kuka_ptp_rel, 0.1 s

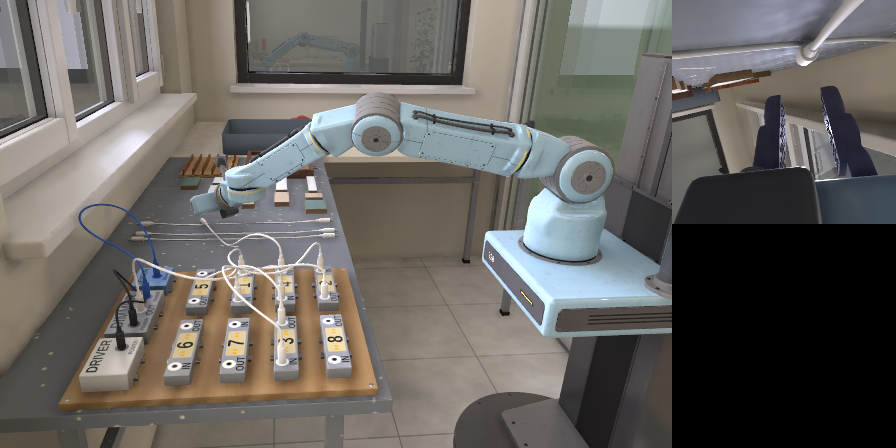R joints 4 74 -24 55 -66 26 -85, 817 -288 46, 50 -69 -53, 81 59 -1, 26. Torso joints 469. Camera 641 968 500, -10 -92 -37, -99 10 2

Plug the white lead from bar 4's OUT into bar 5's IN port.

PTP_REL {A1 0.04, A2 0.25, A3 0.04, A4 -0.30, A5 0.05, A6 0.09, A7 -0.06}
